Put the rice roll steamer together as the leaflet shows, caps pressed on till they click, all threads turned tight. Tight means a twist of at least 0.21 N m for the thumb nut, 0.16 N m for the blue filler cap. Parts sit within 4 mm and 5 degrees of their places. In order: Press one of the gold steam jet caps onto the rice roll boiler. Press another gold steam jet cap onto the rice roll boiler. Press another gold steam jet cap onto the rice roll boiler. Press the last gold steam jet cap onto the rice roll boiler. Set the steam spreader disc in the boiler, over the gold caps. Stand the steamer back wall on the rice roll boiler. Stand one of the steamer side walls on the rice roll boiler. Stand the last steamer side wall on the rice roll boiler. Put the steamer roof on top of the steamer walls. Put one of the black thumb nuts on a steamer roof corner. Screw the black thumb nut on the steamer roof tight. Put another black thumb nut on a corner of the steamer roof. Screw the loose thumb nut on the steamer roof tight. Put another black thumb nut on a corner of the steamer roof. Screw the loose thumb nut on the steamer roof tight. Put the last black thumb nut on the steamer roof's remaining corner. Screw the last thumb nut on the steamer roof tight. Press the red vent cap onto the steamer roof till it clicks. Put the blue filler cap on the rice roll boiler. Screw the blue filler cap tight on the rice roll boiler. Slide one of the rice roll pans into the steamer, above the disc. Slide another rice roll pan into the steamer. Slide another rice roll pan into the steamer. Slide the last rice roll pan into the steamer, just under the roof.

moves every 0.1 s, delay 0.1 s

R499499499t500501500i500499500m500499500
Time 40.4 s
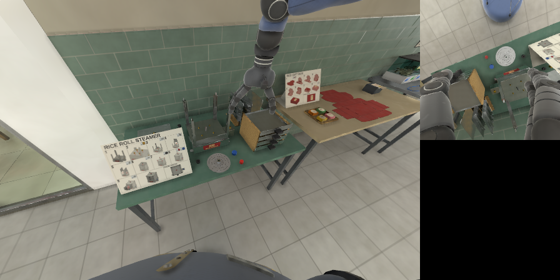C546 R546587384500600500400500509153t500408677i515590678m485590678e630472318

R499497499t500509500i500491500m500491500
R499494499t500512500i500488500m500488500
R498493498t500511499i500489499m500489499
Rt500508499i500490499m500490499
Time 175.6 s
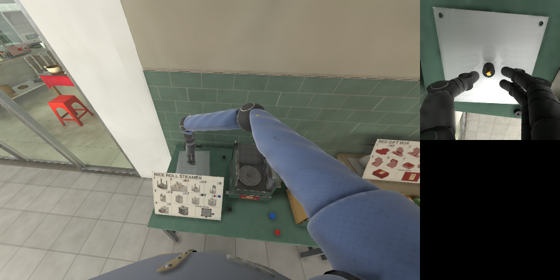C546 R466726419500600500502500400044t500466677i515532678m485532678e542585363

hold
R500498500
R501499500
R501499500
hold
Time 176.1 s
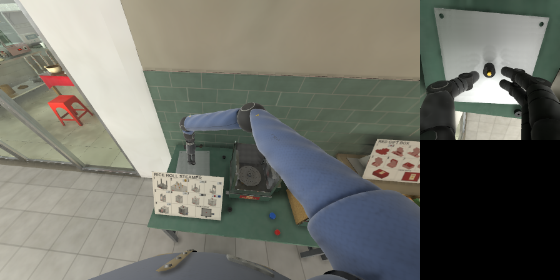C546 R466726419500600500502500400044t500466677i515532678m485532678e543585363

hold
R500509501
R501519503
R501522503
R500517502
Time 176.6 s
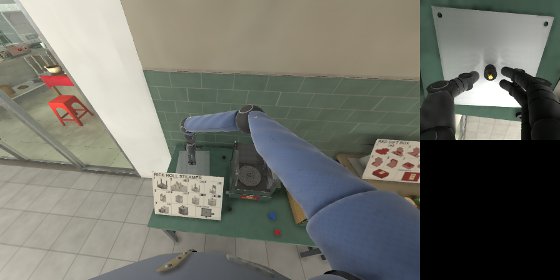C546 R467730420500600500502500400044t500466677i515532678m485532678e541588363

R500509501
hold
R500499499
hold
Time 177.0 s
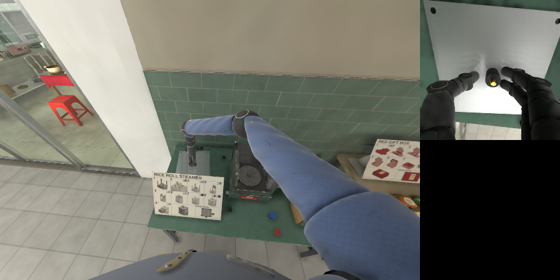C546 R467735421500600500502500400044t500466677i515532678m485532678e538592361

hold
R498499498
R497499497
hold
hold
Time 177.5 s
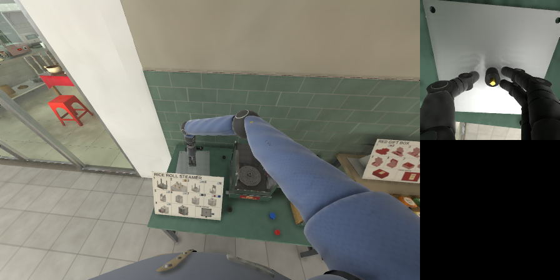C546 R466735421500600500502500400044t500466677i515532678m485532678e538592361

hold
Rt500509500i500492500m500491500
Rt500512500i500488500m500488500
Rt500512500i500488500m500488500
Rt500507500
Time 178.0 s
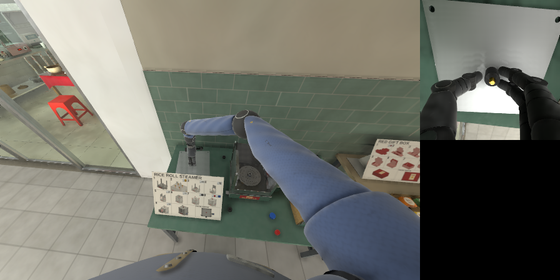C546 R466735421500600500502500400027t500475677i515525678m485525679e538592361

Rt500504498i500497498m500496498
Rt500515493i500489495m500488495
Rt500525487i500480491m500479491
Rt500526487i500479492m500478491
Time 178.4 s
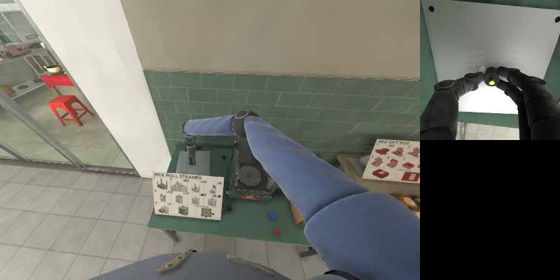C546 R466735421500600500502500400022t500479676i515522677m485522678e538592361

Rt500527487i500477492m500476491
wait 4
R499497499
hold
hold
R500487499501501500500
R500477499
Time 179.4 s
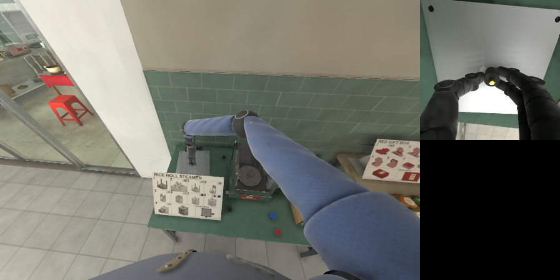C546 R466735420500600499502499400020t500479675i515521677m485521678e538592361

R500465499501499500500
R501456498500498500500
R501448499500496500500
R503444498499494500500
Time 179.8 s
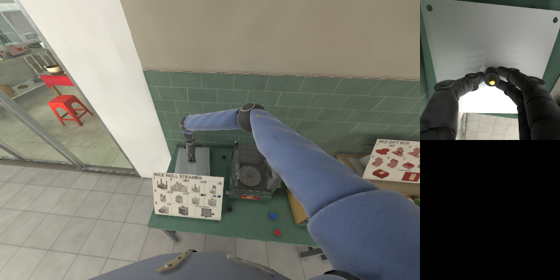C546 R466723420500600501503501400020t500479675i515522678m485522678e544584363

R507443496499493500500e516462508
R512442494499493500500e522457506
R518445492499493500500
R522447490499493500500
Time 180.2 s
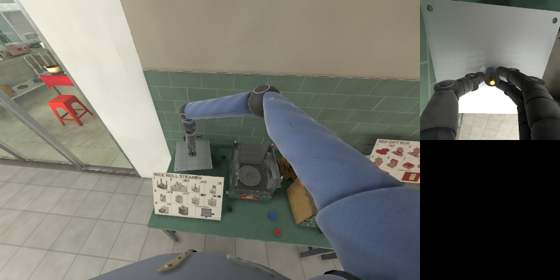C546 R469701419500600501512501401020t500479675i515522678m485521678e553567367

R525449488499493499500
R527450488499493499500
R528450488499493500500
R529451488499493500500
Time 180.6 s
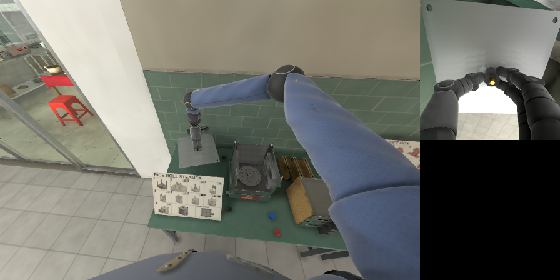C546 R479681415500600501522501403020t500479675i515522678m485521678e568551368

R529451487499493499500e532464493
R530453486499493499500e529466492
R534457484499492499500e534471490
R540464483499492500500e541474487
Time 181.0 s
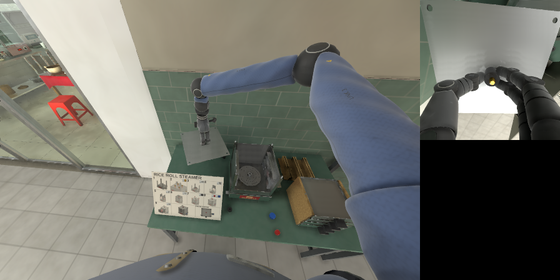C546 R491661410500600502532502405020t500479675i515522678m485521678e583535365

R545473481499493500500e545480485
R548480480499493500500e547485483
R550488479498493499500e544490483
R551493479498493499500e545493481
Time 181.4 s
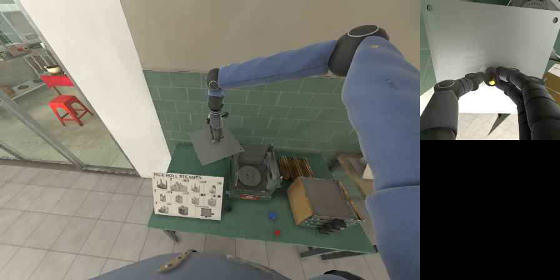C546 R510650403499600502542502409020t500479675i515522678m485521678e602526358

R550494479499493500500e545495479
R550494478500493500500e546495476
R551493478500493499500e546496474
R551494477499493499500e544497473
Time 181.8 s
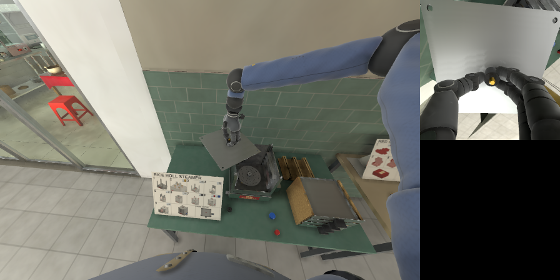C546 R531649394499600501551501414020t500479675i515522678m485521678e622523349

R550493478499493500500e544496470
R549494479499493500500e542497469
R548495479499493499500e541498468
R545496480500494499500e536499469
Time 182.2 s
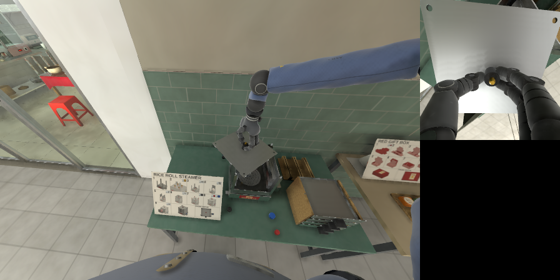C546 R553647385499600501560501420020t500479675i515522678m485521678e641521336

R535504485500495499500
R522512489499496500500t500526488i500477490m500476490
R509515495
R502513498
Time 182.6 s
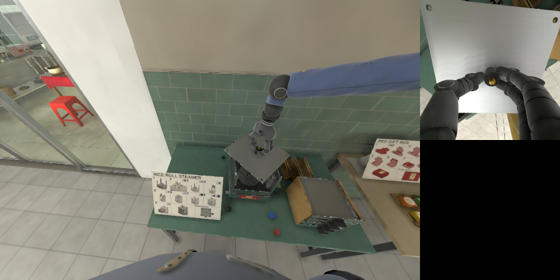C546 R568650380499600501566501425020t500479675i515521678m485521678e653523327

R498507499
R498500499
hold
hold
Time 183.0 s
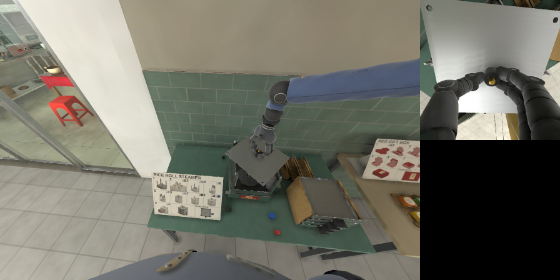C546 R569655379500600500566500425020t500479675i515521678m485521678e654525327

hold
hold
R498497499
hold
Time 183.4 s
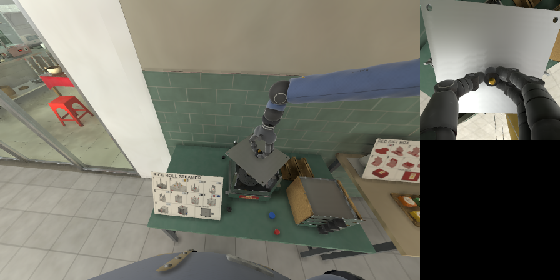C546 R569655379500600500566500425020t500479675i515521678m485521678e654525327

R498497499
hold
hold
R498497499500493500500
R498497499500486500500
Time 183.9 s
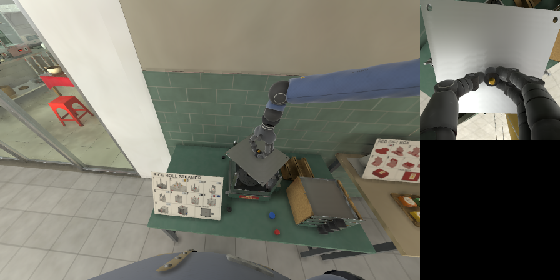C546 R569655379500600500566500425020t500479675i515521678m485521678e653526327

R498498500500480500500e498497501
R498498500501476500500
R497498501501472500500
R498498500500470500500e496496502
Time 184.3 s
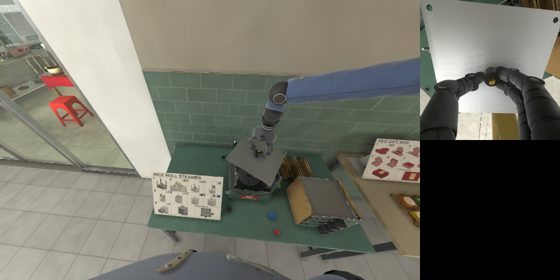C546 R569656379499600500584501446020t500479675i515521678m485521678e653524328

R498498500500472500500
R498498500500476500500
R498500499500484500500
R498502499500491500500
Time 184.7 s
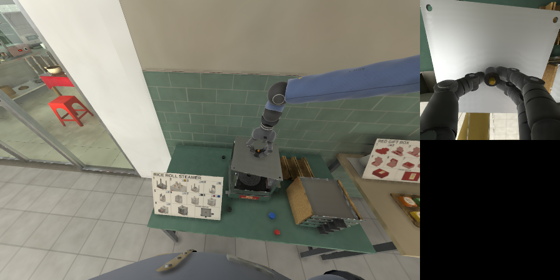C546 R568656380499600500599501483020t500479675i515521678m485521678e651523328

R498501499500496500500
hold
hold
hold
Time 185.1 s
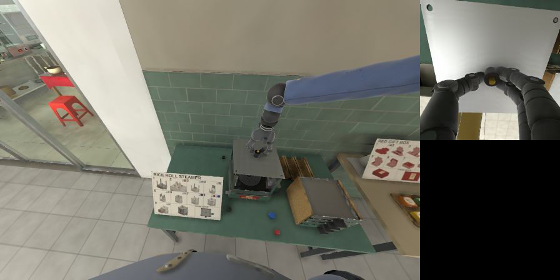C546 R568658380499600500600501491020t500479675i515521678m485521678e651523329

R499497499
R499498499
R499500498
R499501498
R499501499
R498501499
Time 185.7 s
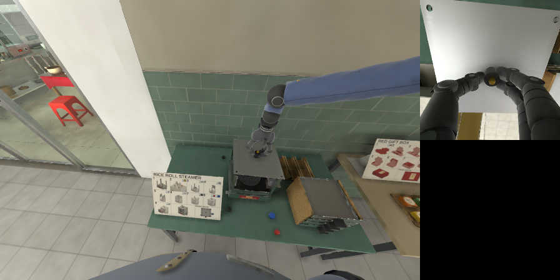C546 R568659380499600500600501491020t500479675i515521678m485521678e651524329

R498502499
R499502499
R499502499e499502501
R499502499e499502501
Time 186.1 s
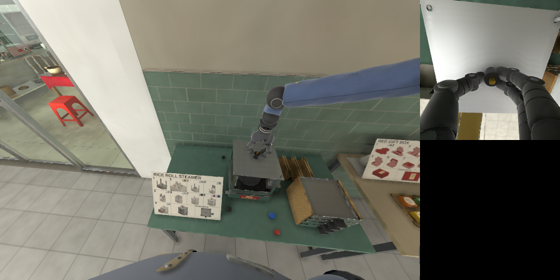C546 R568661380499600500600501491020t500479675i515521678m485521678e651526330

R498502499e500504501
R499502499e500505501
R499501499e501504500
R499496499
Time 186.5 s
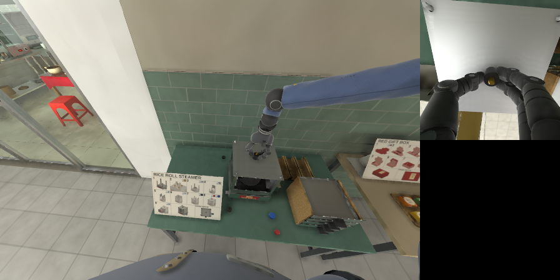C546 R568663380500600500600500491020t500479676i515521677m485521678e650526331

hold
R499497499
hold
hold
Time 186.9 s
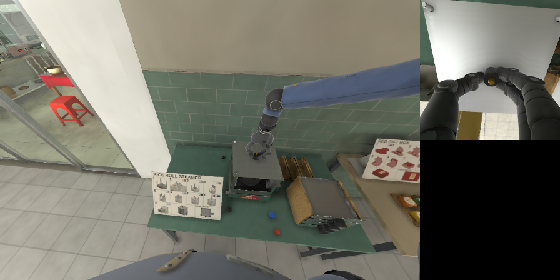C546 R568663380500600500600500491020t500479676i515521677m485521678e650526331

hold
R499499499t500524489i500480492m500479491
Rt500511496i500491497m500490497
Rt500499500i500501500m500501500
Rt500498500i500502500m500502500
Rt500498500i500503500m500503500
Rt500497500i500503500m500503500
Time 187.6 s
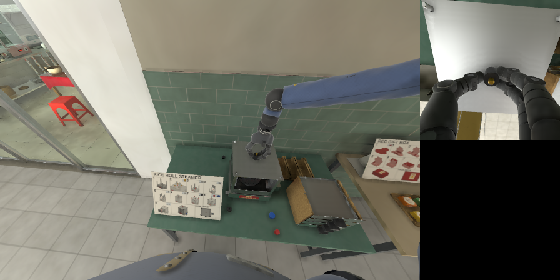C546 R568663380499600500600501491024t500476676i515522677m485523678e650526331

Rt500492500i500508500m500509500
Rt500492500i500508500
Ri500505500m500505500
hold
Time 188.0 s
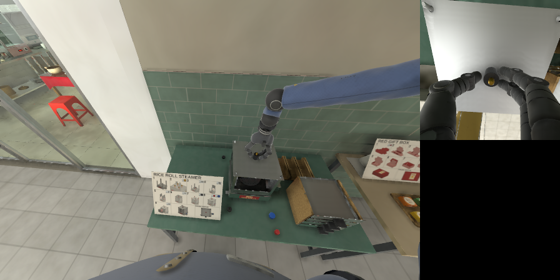C546 R568663380499600500600501491038t500469676i515529678m485530678e650526331

hold
hold
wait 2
R499489499m500499500
R498480498501500499500t500504499i500498500m500496499
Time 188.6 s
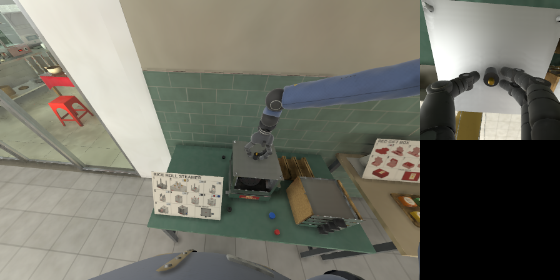C546 R568663380499600500600501491042t500467676i515531678m485531678e650526331

R495472494501502499500t500501500i500499500m500499500
R491471489500505500500t500505499i500497499m500496499
R486479482500510500500t500499501i500501501m500501501
R482490475499515500500e497497501
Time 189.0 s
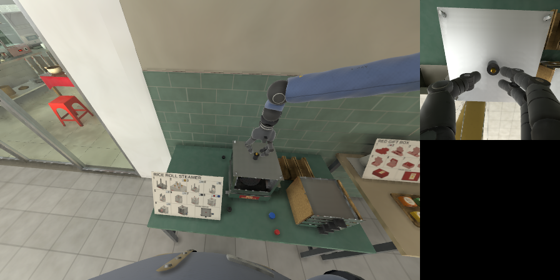C546 R566653377499600501599501486036t500470676i515529677m485528678e651521328

R478497472499518500500
R476499470500518500500m500501500
R476500468500518500500
R477500469499519500500
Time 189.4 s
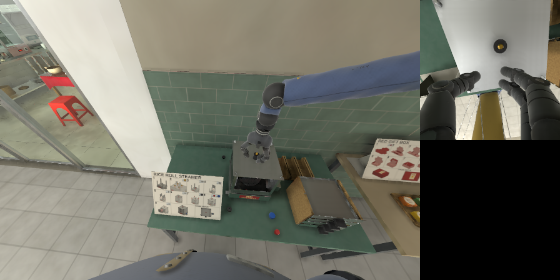C546 R557651366500600501592501462040t500468677i515531678m485530678e649520330

R477500469499519500500e491503509
R476502469499519500500e488503511
R477504470500518500500
R479508471500518500500
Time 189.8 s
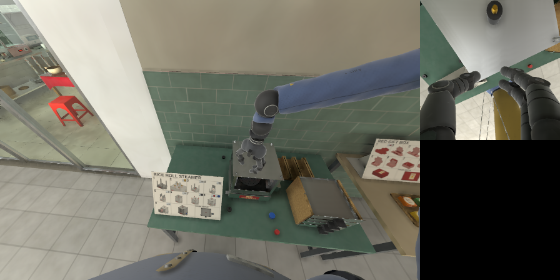C546 R548653353500600501578501438040t500468677i515531678m485530678e645521334

R480512473500519500500
R481516475499519500500
R482520476499518500500
R483523478500518500500e487521514
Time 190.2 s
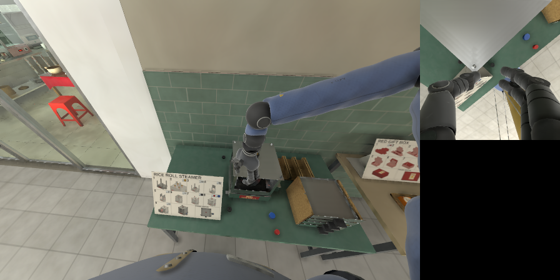C546 R540659342500600501558500419040t500468677i515531678m485530678e638526341

R484526480500518500500e486523514
R486529482500518500500e487527513
R488533484500517500500e490533511
R489538486500514500500e490537510
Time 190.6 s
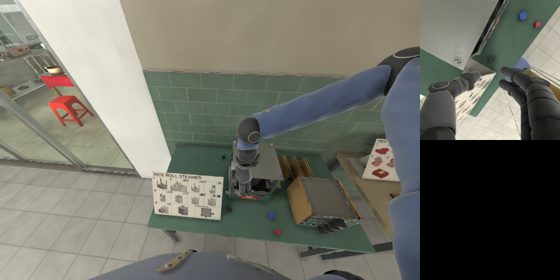C546 R535671335500600501535500406040t500468677i515531678m485530678e630536348

R492544490e493542507
R494549494500502501500
R497552496e499544499
R499552498e500541498
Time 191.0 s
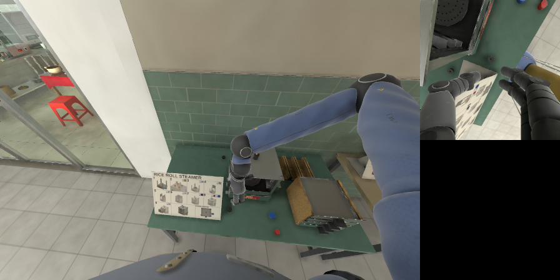C546 R532691331500600499526499403040t500468677i515531678m485530678e625553352

R499552500e500540497
R499553500
R499548500
R499546499
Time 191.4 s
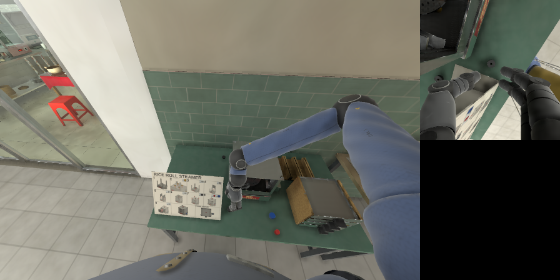C546 R532713331500600499526499403040t500468677i515531678m485530678e623570352

R499539500
R499531500
R499522499
R499515498501500500500e505517493
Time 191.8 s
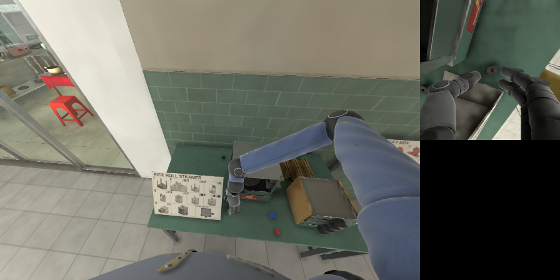C546 R532729331500600499526499403040t500468677i515531678m485530678e622584349

R499507500e507512493
Re505505496
hold
hold
